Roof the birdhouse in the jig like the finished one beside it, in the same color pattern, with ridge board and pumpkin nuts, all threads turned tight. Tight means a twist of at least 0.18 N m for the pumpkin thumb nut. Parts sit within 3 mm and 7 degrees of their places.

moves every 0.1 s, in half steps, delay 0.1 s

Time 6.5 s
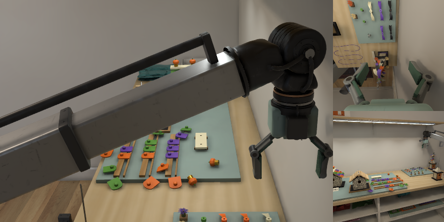C520 R545589421500600500600500493096e522540417

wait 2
Re500500502
R500502500e498498500
Re500500500
Re500500500
Re498496498
Re498496498
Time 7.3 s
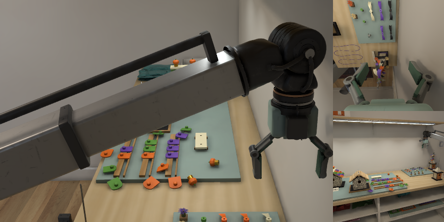C520 R545589421500600500600500493096e522539417

Re500496502
Re498494502
Re498494500
Re498496502
Re498494500
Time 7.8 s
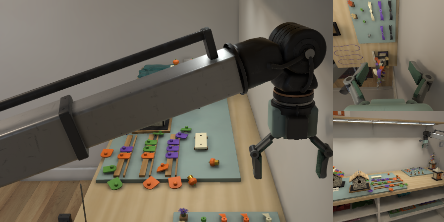C520 R545589421500600500600500493096e522538417

Re498494500
R500498500e498492498
Re500496498
hold
Re498496502
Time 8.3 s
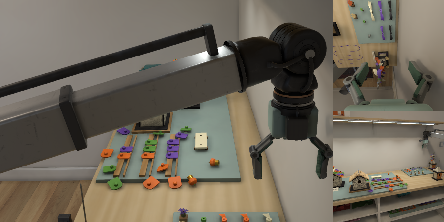C520 R545589421500600500600500493096e521538417

R500498500
hold
hold
hold
R484500507500508500460
R466500513500516498460
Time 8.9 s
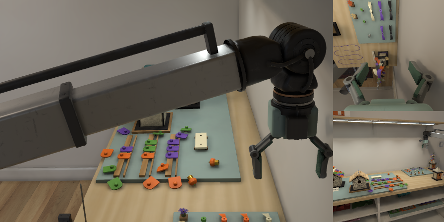C520 R545589421500600500600500493096e521537417

R441500522500534496460
R419498529502548496460
R395498536502564494460
R377498542504574494469
R366498549504578494500
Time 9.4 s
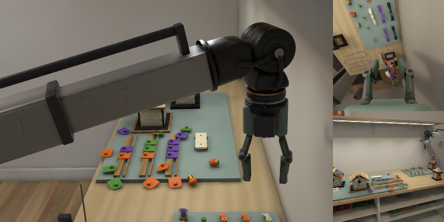C520 R534589425502600500595498469041e508537420

R362500551504580494500
R360502553504582496500
R360502553506582496500
R362500553506582496500
R366496551506582498500
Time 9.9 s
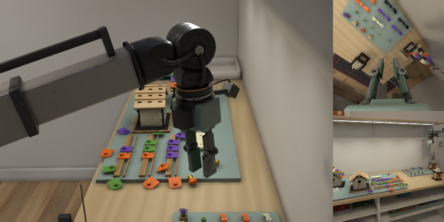C520 R506589436507600500564496423024e479538428

R372490553506582500500
R380480552506582502500
R392466550506578506500
R406452545504574508500
R427440541504564512500
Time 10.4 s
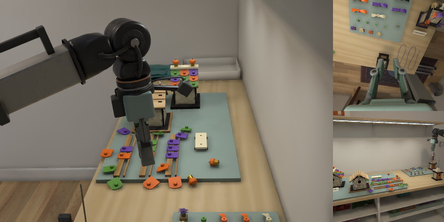C520 R480586446508600500512499401024e454537437

R449440534502552512500
R469458523502538510500
R485482515500524508500
R492498508
hold
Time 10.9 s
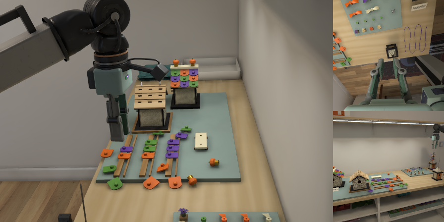C520 R469577452501600500477500403024e448528442

hold
hold
hold
B502500500
B506500500
B512500500
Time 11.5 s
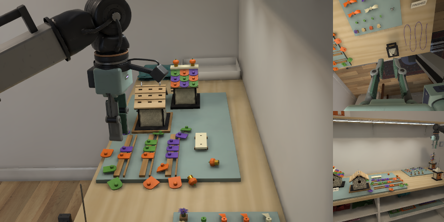C520 R469577453500600500475500403024e448528443

B517500500
B521500500
B526500500
B530500500
B535500500
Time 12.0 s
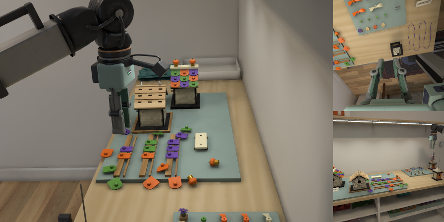C520 R470577462500600500475500403024e449528452

B539500500
B543500500
B546500500
B550500500
B554500500
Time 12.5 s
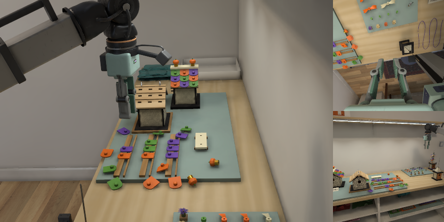C520 R471577484500600500475500403024e450528474

B558500501
B561500501
B563500500
B565500500
B568500500
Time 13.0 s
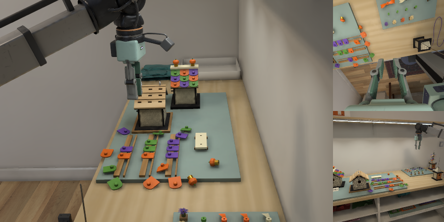C520 R474577515500600500476500403024e453528505

B571499500
B572499500
B573500500
B575500500
B576500500
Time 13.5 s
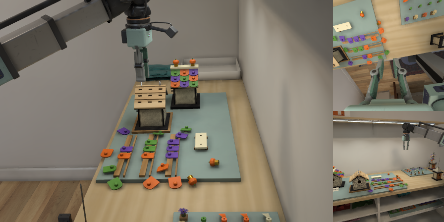C520 R477577553500600500476500403024e456528542

B577500500
B577500500
B576500501
B576500501
R500500498 B576499500
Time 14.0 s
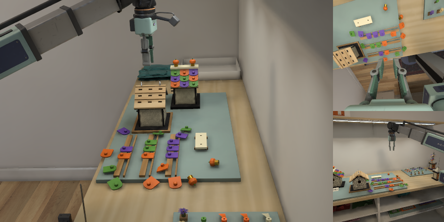C520 R480577594500600500476500403024e459528583

B575499500
B573500500
B572500500
B570500500
B569500500
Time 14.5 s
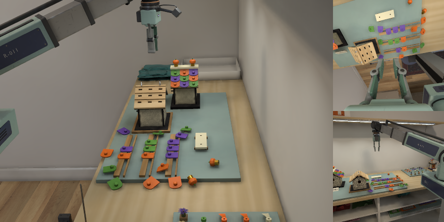C520 R483577633500600500476500403024e462528623

B566500500
B563500500
B560499501
B558499501
B554500500
